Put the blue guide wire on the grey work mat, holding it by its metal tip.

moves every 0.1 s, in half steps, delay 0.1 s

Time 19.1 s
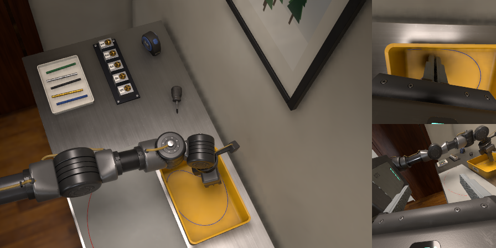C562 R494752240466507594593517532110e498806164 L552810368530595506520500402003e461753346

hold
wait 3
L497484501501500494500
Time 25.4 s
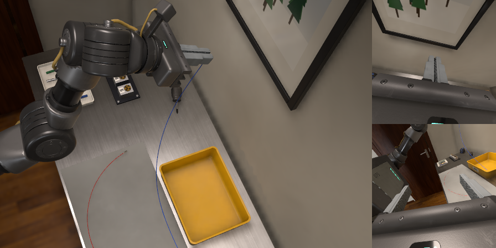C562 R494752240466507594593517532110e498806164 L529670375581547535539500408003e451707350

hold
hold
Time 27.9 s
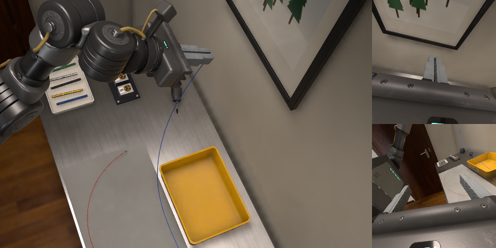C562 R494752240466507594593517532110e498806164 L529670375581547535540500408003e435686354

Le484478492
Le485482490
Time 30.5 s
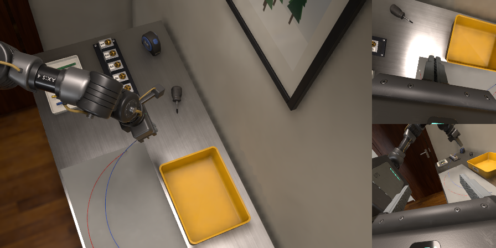C562 R494752240466507594593517532110e498806164 L504775385535593514538500408003e420707388

L469606499492504519500
L472604497492506519500
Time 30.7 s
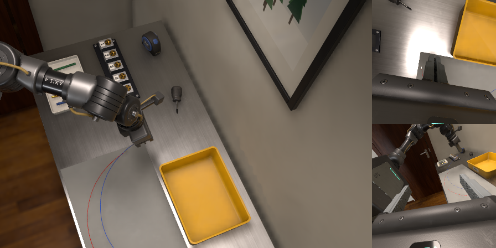C562 R494752240466507594593517532110e498806164 L501786385528595511537500407003e422712389

L477600497493508517500e518544505
L482590495493510517500
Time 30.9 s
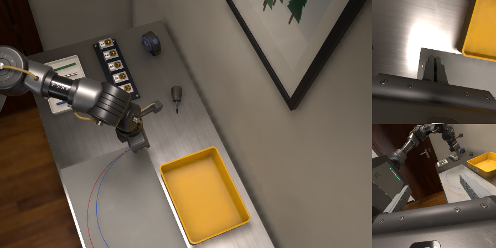C562 R494752240466507594593517532110e498806164 L498797385522597508534500406003e424717390

L486578492494510515500
L492564494495510513500
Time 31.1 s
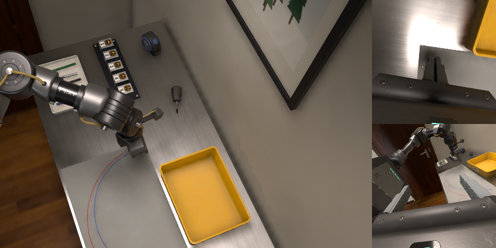C562 R494752240466507594593517532110e498806164 L496806384517598505531500405003e426722389

L496546498497506510500
L498528499499502506500
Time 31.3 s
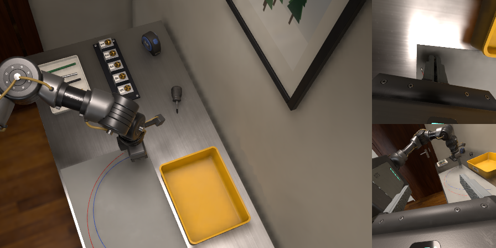C562 R494752240466507594593517532110e498806164 L496811384513599504528500404003e429725388

L498512499
hold
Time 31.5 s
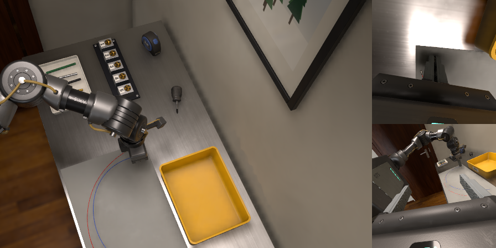C562 R494752240466507594593517532110e498806164 L496813384512599504528500404003e430725388

hold
hold
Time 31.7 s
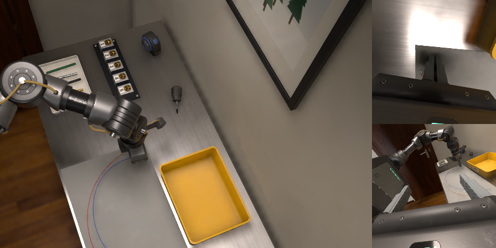C562 R494752240466507594593517532110e498806164 L496813384512599504528500404003e430726388

L500500500500500500512
hold
hold
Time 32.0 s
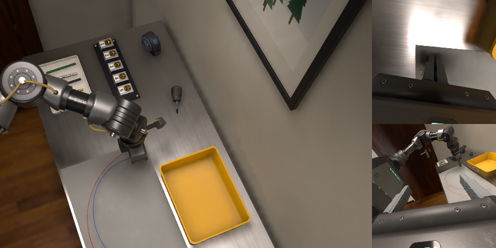C562 R494752240466507594593517532110e498806164 L496813384512599504528500404005e430726388

hold
L500496500501500498504
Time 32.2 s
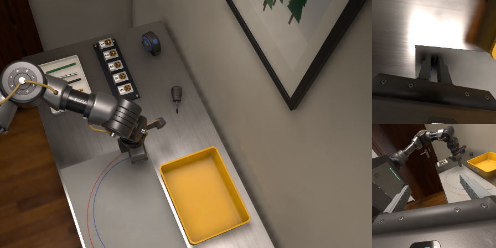C562 R494752240466507594593517532110e498806164 L496813384512599504528500404015e430726388

L500482500501500494500
L499464502503500486508
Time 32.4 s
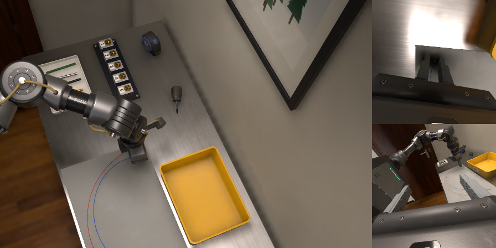C562 R494752240466507594593517532110e498806164 L496812383513599504528500404019e428725389

L493442505505502478500
L488430510507504470505
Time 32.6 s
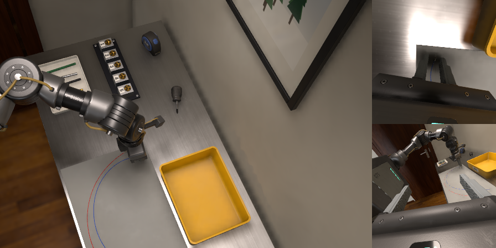C562 R494752240466507594593517532110e498806164 L496808384518598505528500404027e423722392

L483428516509508466500
L479434518509510466506
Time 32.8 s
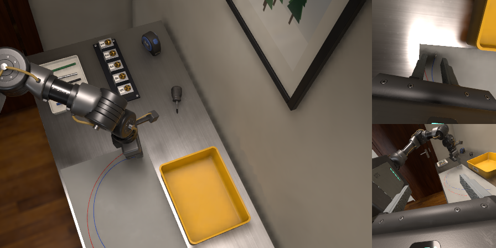C562 R494752240466507594593517532110e498806164 L494800385530595508526500403032e414719397

L478436520507510465500
L478436520507510465505
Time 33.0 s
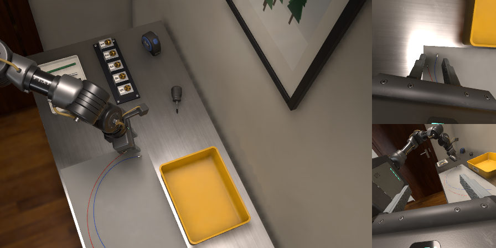C562 R494752240466507594593517532110e498806164 L492793387542590509522500403038e404719401

L478438520507510465500e403500530
L479442518505508469500
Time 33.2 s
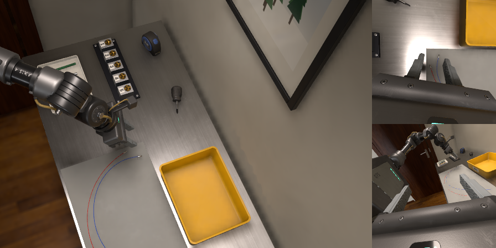C562 R494752240466507594593517532110e498806164 L490786389553584510519500402043e394719404

L484456514503506477500
L491472509504504484500
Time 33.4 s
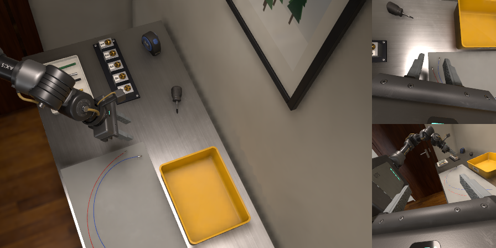C562 R494752240466507594593517532110e498806164 L488781391562578510516500401043e386719406

L498488504
L500496500501502498503
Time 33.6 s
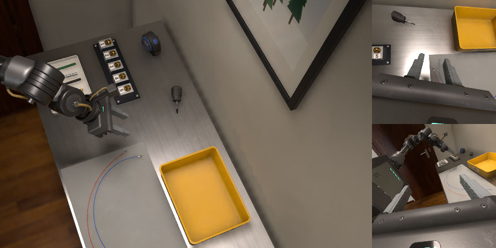C562 R494752240466507594593517532110e498806164 L487778392566574510515500401043e384720407

hold
hold
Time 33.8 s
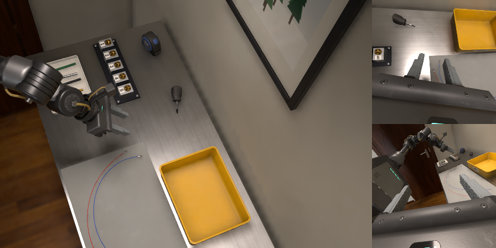C562 R494752240466507594593517532110e498806164 L487778392566574510514501401044e384720407

hold
hold
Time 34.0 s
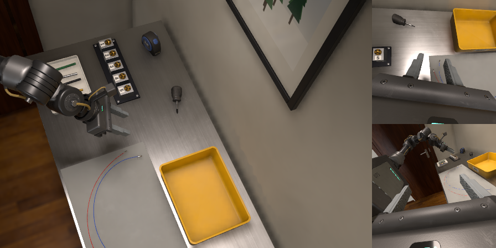C562 R494752240466507594593517532110e498806164 L487778392566574510514501401046e384720407

hold
hold
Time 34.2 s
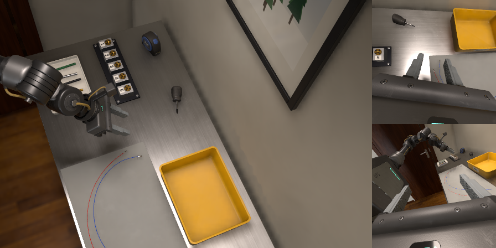C562 R494752240466507594593517532110e498806164 L487778392566574510514501401046e384720407

hold
hold
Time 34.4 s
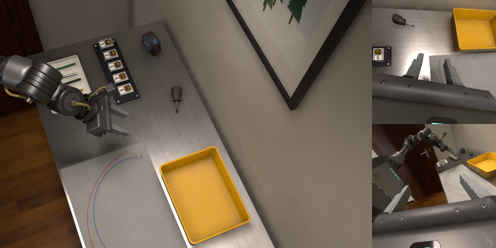C562 R494752240466507594593517532110e498806164 L487778392566574510514501401046e384720407

hold
hold
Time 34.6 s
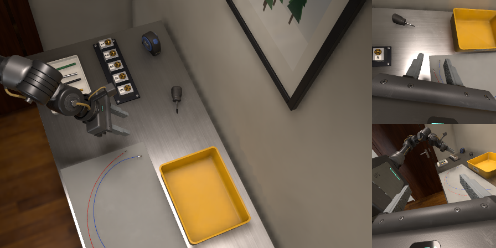C562 R494752240466507594593517532110e498806164 L487778392566574510514501401046e384720407

done
